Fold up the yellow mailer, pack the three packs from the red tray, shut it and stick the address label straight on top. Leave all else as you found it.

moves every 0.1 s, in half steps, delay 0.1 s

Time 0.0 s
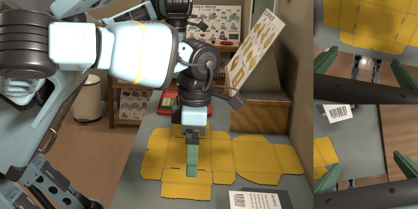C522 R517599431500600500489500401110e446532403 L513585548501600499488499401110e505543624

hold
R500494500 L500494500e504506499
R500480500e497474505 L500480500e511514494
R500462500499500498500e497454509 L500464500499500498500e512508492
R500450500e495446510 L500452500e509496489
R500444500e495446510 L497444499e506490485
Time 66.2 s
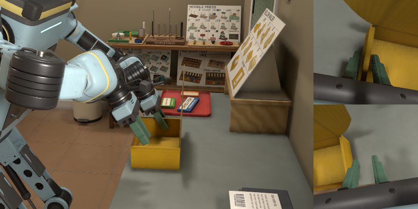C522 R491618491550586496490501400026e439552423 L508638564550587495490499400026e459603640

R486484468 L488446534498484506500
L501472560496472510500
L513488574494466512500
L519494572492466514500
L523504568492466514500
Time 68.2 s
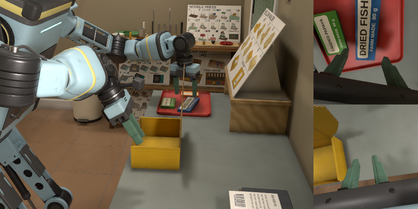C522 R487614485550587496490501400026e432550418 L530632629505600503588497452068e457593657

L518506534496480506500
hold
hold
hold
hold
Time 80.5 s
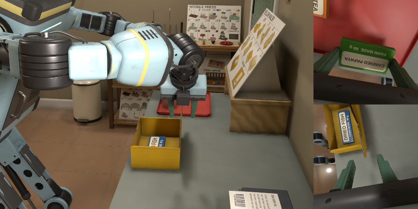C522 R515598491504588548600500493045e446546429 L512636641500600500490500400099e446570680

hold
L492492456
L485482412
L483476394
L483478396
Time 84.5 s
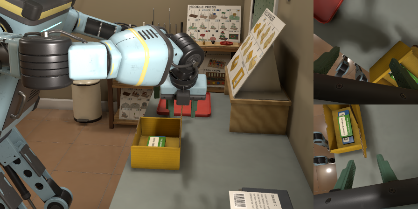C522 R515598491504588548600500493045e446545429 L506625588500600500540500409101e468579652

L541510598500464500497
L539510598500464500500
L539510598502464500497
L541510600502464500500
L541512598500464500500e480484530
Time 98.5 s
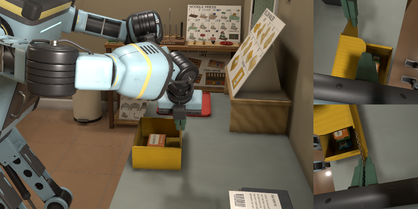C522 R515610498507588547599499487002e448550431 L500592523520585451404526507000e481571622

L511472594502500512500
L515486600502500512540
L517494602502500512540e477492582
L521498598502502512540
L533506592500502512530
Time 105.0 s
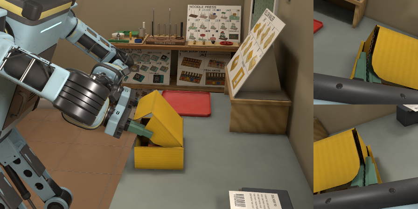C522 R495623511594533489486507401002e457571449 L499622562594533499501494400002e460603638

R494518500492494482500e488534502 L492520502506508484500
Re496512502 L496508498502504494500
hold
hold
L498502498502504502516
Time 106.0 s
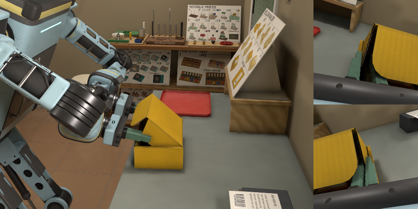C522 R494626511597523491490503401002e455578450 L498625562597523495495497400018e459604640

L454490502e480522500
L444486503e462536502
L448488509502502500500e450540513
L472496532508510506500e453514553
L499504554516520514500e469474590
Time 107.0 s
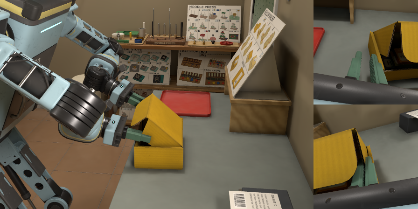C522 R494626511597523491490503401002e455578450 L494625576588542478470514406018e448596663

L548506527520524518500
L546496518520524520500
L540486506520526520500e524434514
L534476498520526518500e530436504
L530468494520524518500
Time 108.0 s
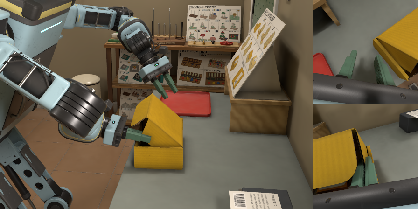C522 R494626511597523491490503401002e455578450 L513613578552579467424525440044e461563669

L488446472520524520500
L484446470520526518500
L482448468520526518540
L474462456522524518540e539458440
L467474442522524518540e543462424
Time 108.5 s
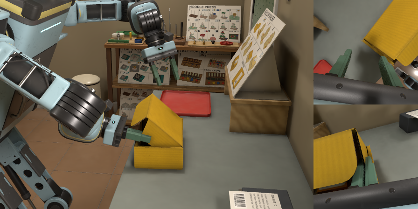C522 R494626511597523491490503401002e455578450 L509599569530592473408519465064e470551659

L463484432520526520526
L461492426520526520500
L465504426520524518500
L469520430520524518500
L477540436520524518500
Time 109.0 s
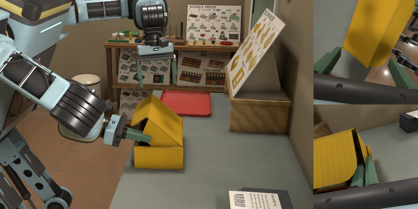C522 R494626511597523491490503401002e455578450 L500597550507599488401506491097e481545635

L487556442518524516500
L494574458512518512500e505530430
R500500500500500500516 L496582476508510506500
R500500500 L498554492
L498518498
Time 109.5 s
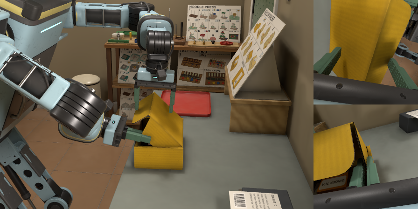C522 R494626511597523491490503401018e455578450 L497615538494600501400494507097e484553613

hold
R496500500
R476494502e486522492
R454490504e470544484
R442488507e464552484 L500498500500500500500
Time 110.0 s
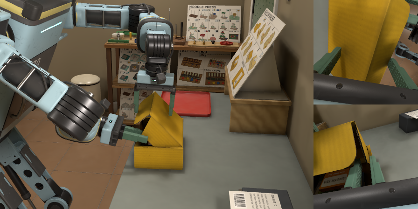C522 R490626511597523491490503401018e454580449 L497616538495600500400495507097e484553613

R444486501e458550480 L502500500500500502485
R452492467e435538449 L506514498500500506500
R465496432498500500512e415518419 L508526496500500508470
R495498428484498500500e425496423 L514530496500500494500
R527498442470494500500e457476444 L518528496500500474495
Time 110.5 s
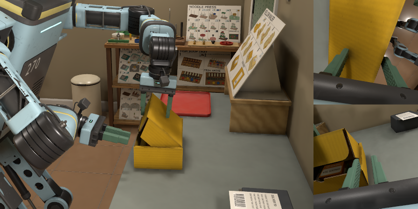C522 R478623502597523491490500400030e438591437 L499618538492600500401492507062e484555612

R543498452464492502500e486460460 L512528498498500466500
R545498451464494502500e496454468 L502530502496500466500
R543498450464494502500 L496530502498502464500
R543498450462492504500 L492530502498502466500
R543498450462492504500 L492520502498500480497
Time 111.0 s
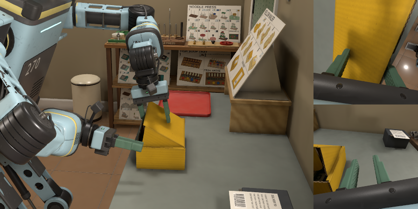C522 R491622487597521490498463407030e432578424 L500626537528596498404528507064e484555613

R543498452464494504500 L494510500500500496509
R543498452464494504500e498462484
R543498450462494502500e498462486 L498504500500500502500
R543498450462494502500e496468488
R541496452464494504500e488476486
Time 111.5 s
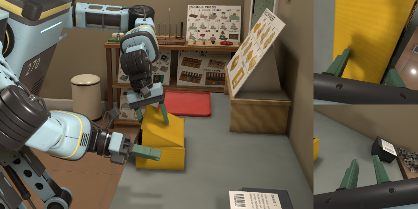C522 R502622475597520488504436423030e430570420 L499626537531595498405531507064e484556613

R541498452464492504500e482486484
R543498450464492504500
R543498450464494504500
R542496454464494502500e494486494
R541498452462492502500e490496494
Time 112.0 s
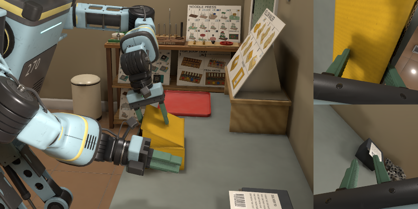C522 R514621462597519488511414450030e428565416 L499627537531595498405531507064e484556613

R541498450462492504500
R541498452464494504500
R544496454464494502500
R543498454464494502500e502498502
R539498454466494502500
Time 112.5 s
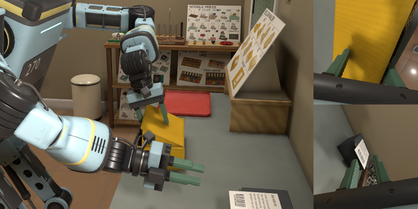C522 R526620448598518488516402485030e427562416 L499627537531595498405531507064e484556613

R524498470478496502500
hold
R500500500
hold
R502506498 L496504500500500504522
R518528494 L484506502502500516500
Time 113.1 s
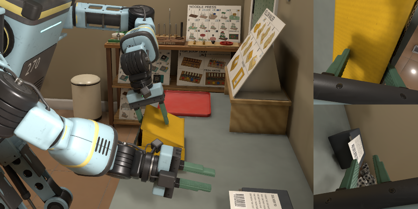C522 R530620443598517488517401498030e428562416 L499627537531595498405531507064e484555613

R534548490 L472508504502498528528
R540544492 L478516504502498520500
R540528492 L486526504
R536512494 L490532502500500504500
R528504496 L494532502e500512496
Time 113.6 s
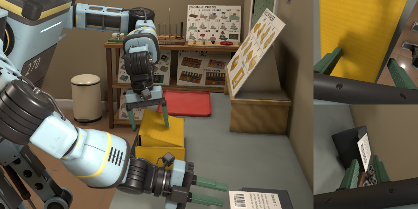C522 R539629441598517488517401498030e434568422 L495629538519598499402519506095e484558613

R516502498 L496522502
R506500500500502500500
hold
R500500502500500500470
hold
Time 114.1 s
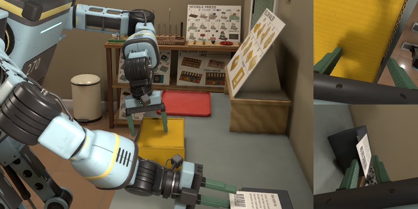C522 R542630440598517487517401498030e436569424 L494633538518598498402518506095e484559613

hold
hold
hold
hold
R500496500 L498500500
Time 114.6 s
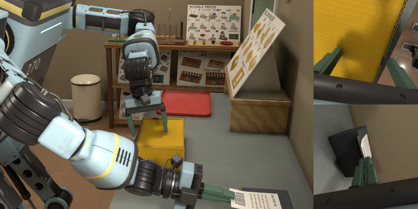C522 R542630440598517488517401497000e436569424 L494633538518598498402518506095e484559613

R498472498e496476492 L500474500
R496448498 L508448504502500502460
R492436500 L530452522502500508460
R492438502 L550478539500500514460
R500436500 L565486549500500516460
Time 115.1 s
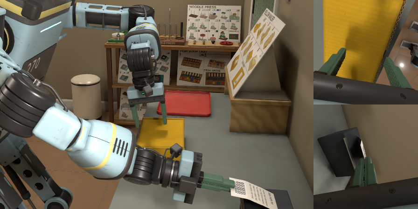C522 R541619440598517488517401497000e433562419 L498625541514599499401514506065e484555618

R502440500e490464488 L567486549502500514460
R500464500 L565486549502500514470
R500488500 L558488545500500514500
L534494528
L512498508500500502500
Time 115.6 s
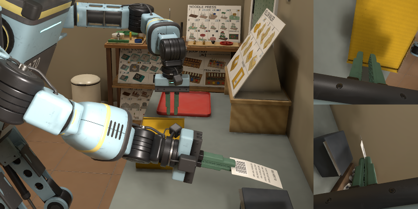C522 R541608441598517488517401498000e431556418 L514622553501600500400501507013e484555623

hold
hold
L500500500
hold
R484500516
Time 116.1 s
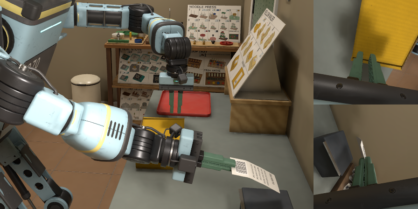C522 R541608440598517488517401498000e431557418 L515621554500600500400500507013e484555624

R456502546500500502500
R437502567
R433502573500498500500e494500496
R435504573500498500500
R435502575
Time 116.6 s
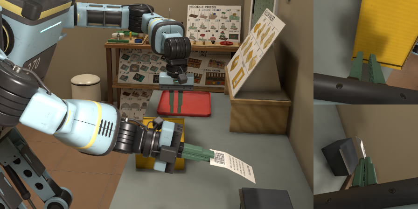C522 R529609453598518488518402498000e429557416 L515621555500600500400500507013e484555624

R433502575500498502500
R433504575e514512510
R433502573e522516516
R433504575e526522518
R435504573500498500500e530528526
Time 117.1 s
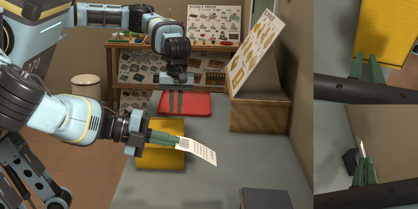C522 R510609474598519490519402498000e431560418 L515621555500600500400500507013e484555624

R433502575e536532532
R437502577500498502500e542538544
R447504583e541556552
R463506588e541568564
R483510594e549562579
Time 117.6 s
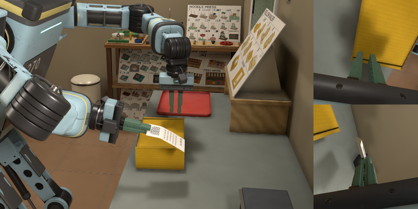C522 R493610495597521491521402498000e441571428 L515621554500600500400500507013e484555624

R501512600502498500500e553550591
R509512600e549540593
R511510594500498502500e541532590
R511510588e531526584
R511508572e521520570
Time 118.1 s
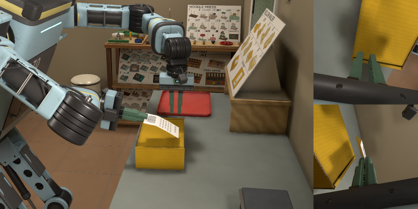C522 R492613521597522492521402498000e454584452 L515621555500600500400500507013e484555624

R509506554e513514550
R504506534500498502500e508508530
hold
hold
hold
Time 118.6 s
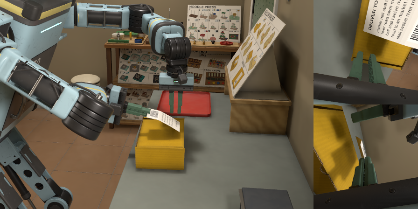C522 R493615534597523493523403498000e457588465 L515622555500600500400500507013e484555624

hold
R496514500 L498504480
R492528498 L494508460
R490534498 L491508450
R492534498 L493508450e501500452
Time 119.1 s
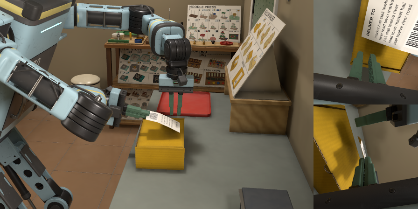C522 R493618534597523493523403498000e456589465 L515622550500600500400500507013e484556620

R494534502 L493514446
R494532502 L495522440
R496520500e488518498 L495540446
L496548460
L498532480
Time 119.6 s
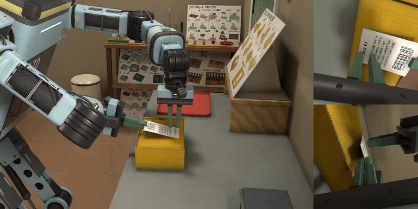C522 R491626533597523493523403498000e453594465 L513628535499600500400499507013e484559605

R500500502500498500514 L500512494
R500498504
R498496502
R500496500
R498498500
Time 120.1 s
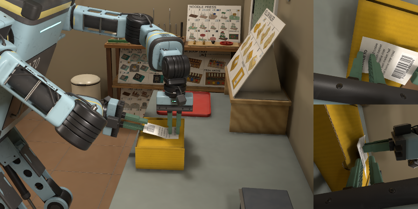C522 R491626534597523493523403498014e453594465 L513631533500600500400500506013e483561602

R478496502e484524498
R454494502e464548494
R436492495e452556491
R430490483e446552483 L498510498
R449490453e435540449 L488496500
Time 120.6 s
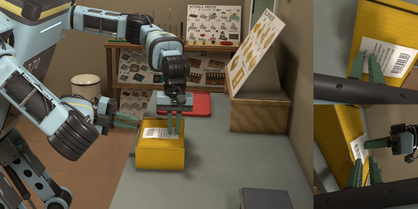C522 R482624534597523494523403499014e447602463 L513631533500600500400500506013e483561602

R475490420502502500540e421522413 L474484500
R487490406502502498540e411506397 L460484502
R491490404500500498540e409490395 L452496505
R499492404498500498540e427466401 L466516506
R509492406500500500540e449442409 L490526502
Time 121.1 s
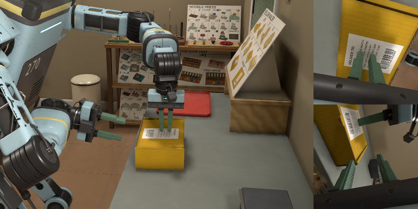C522 R474621513597523493523403498053e425607441 L505629533500600500400500507013e484560606

R515494406500500500540e455430414 L500520500
R515494404500500500528e451426421 L498508500
R515494402e443422427 L488494500
R515494406e441422439 L474482502
R507494442 L460482504
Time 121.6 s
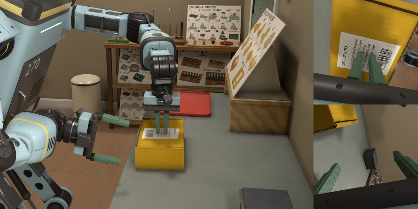C522 R477619487597523493523403498110e411588417 L503631534500600500400500507013e484561607

R502498482 L452498505
L468516504
R502500500 L490524502e500506496
L500518500
L500502500500500500540
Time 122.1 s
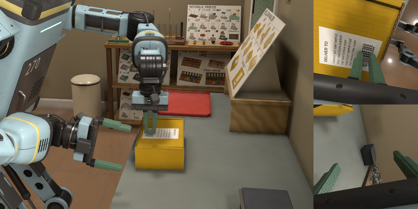C522 R478618480597523493522403498110e406582413 L494631534500600500400500507013e484560609

L498472510500500500540
L496438524500500500540
L493436550500500502540
L487452574500500502540
L485462586502500500540e493470586
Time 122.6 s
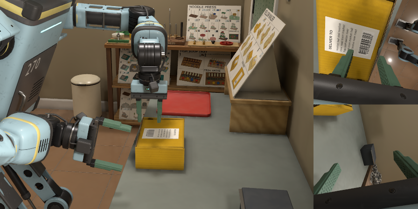C522 R478618479597522493522403498110e406582413 L493621540500600500400500507058e484555616

L485462588502500500538e489470584
L485464586e483474586
L485464586e477478586
L487462586e471478584
L487468580500500502500e467482580
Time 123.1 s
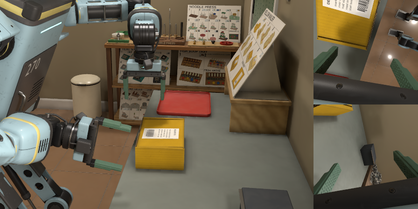C522 R478618479597522493522403498110e406582413 L488610566501600500400501506110e478546645

L491480548
hold
L500502500
hold
L500500500
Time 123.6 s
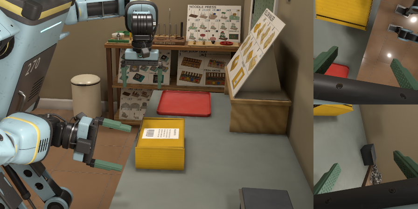C522 R478618479597523493522403498110e406582413 L487606575500600500400500507110e475545651

hold
hold
R500500500
hold
hold
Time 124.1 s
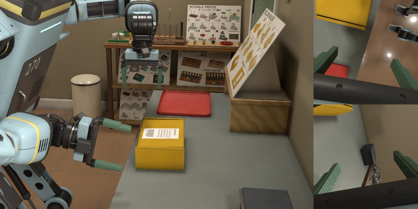C522 R478618480597522493522403498110e406582413 L487606575500600500400500507110e475545651

hold
hold
hold
hold
hold
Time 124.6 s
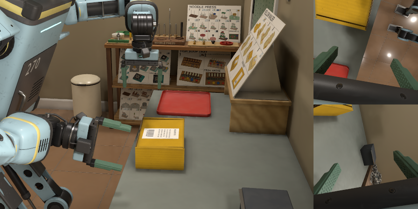C522 R478618480597522493522403498110e406582413 L487606575500600500400500507110e475545651

done
